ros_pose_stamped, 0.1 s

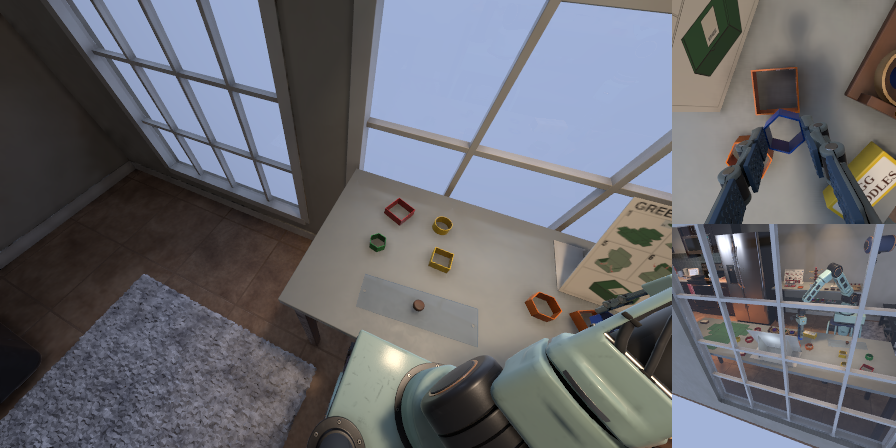R 386 -369 118, 4 -4 -100, -78 -63 -1, 40. Base. Camera -15 165 710, 52 24 -82, 41 -91 0
pose: {position: {x: 0.3856, y: -0.3686, z: 0.1181}, orientation: {x: 0.902, y: -0.431, z: 0.030, w: 0.010}}
gripper: {position: 0.0404}
base: {forward: 0.0000, left: 0.0000, turn_left: 0.000}

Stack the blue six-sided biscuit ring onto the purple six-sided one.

pose: {position: {x: 0.3640, y: -0.4202, z: 0.1181}, orientation: {x: 0.892, y: -0.450, z: 0.030, w: 0.011}}
gripper: {position: 0.0308}
